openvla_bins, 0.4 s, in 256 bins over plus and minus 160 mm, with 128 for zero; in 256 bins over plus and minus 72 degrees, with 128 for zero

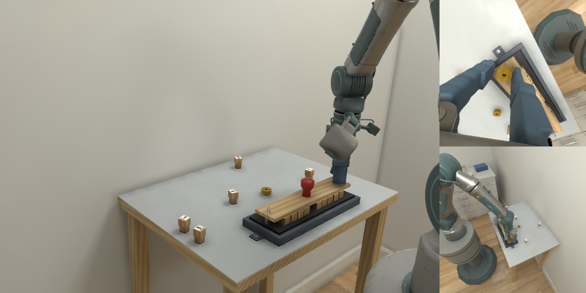R 304 81 1063, -2 94 33, -17 33 -93, 35. Camera 494, 2 -94 -34

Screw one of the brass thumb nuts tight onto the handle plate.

137 127 131 130 52 102 98
